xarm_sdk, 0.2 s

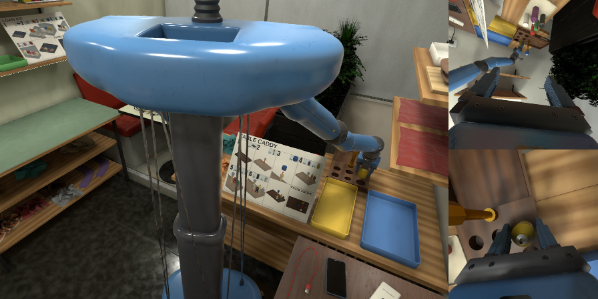R 479 -728 63, 33 -16 -93, -43 -91 0, 51. L 511 -86 437, -3 -85 -53, 100 -4 0, 94. Base. Camera -708 -158 915, 82 12 -56, 16 -99 2
right.set_servo_cartesian([478.6, -727.9, 62.6, 179.9, -21.7, -25.1])
right.set_gripper_position(464)
left.set_servo_cartesian([511.3, -86.3, 436.8, 179.9, 58.1, 87.8])
left.set_gripper_position(850)
base.move(0.0, 0.0, 0.0)

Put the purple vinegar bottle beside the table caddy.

right.set_servo_cartesian([478.8, -728.0, 62.2, 179.9, -21.7, -25.1])
left.set_servo_cartesian([511.4, -86.3, 436.7, 179.9, 58.1, 87.8])
base.move(0.1, -0.1, 0.0)
